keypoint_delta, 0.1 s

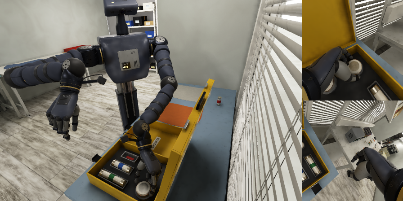R -297 328 402, -16 99 -3, -3 -4 -100, 18, tips 15 24 124, 15 70 125, 7 44 74, -10 40 66, -22 39 59. L -66 570 350, -34 87 -37, -74 0 67, 42, tips 15 -8 124, 14 -86 125, 6 -43 74, -10 -40 66, -22 -39 59. Base. Camera 622, -3 48 88, 100 7 0

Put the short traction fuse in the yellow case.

R500500500500500496501500505t500500500i500499500m500500500r500500500l500500500 L502475504503500498496500504t500496500i500504500m500500500r500500500l501500501 B500500500
